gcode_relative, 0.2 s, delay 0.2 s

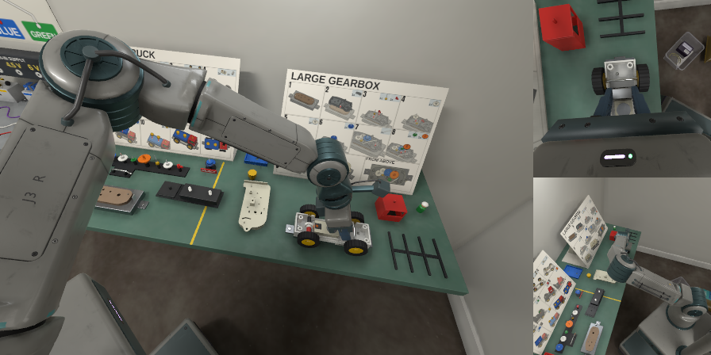R 621 -91 50, 23 -35 -91, -84 -55 0, 33. Camera 266 -129 550, 51 42 -75, 67 -74 5

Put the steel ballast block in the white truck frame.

G91 G1 X-0.1 Y-0.3 Z-2.7 A0.0 B0.0 C0.0 S23.1
